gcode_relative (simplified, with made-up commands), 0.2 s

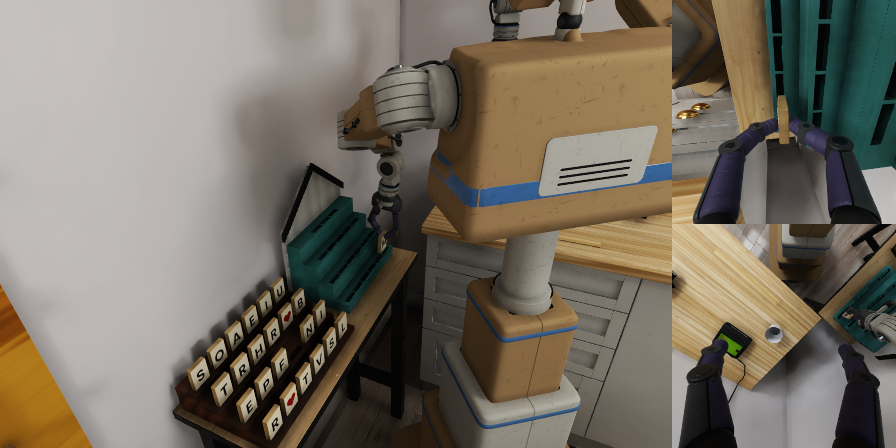R 397 -102 1304, 0 0 -100, 0 100 0, 126, tips 0 -74 146, 0 74 147. L 429 209 906, 6 10 -99, 61 78 12, 7, tips 0 12 146, 0 -12 146. Base. Camera -705 515 1646, 85 -12 -51, -18 -98 -6

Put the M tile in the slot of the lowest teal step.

T1 G91 G1 X-0.1 Y-0.4 Z0.0
T2 G91 G1 X10.1 Y-9.0 Z-6.1 A-0.2 B0.1 C0.1 S0.0
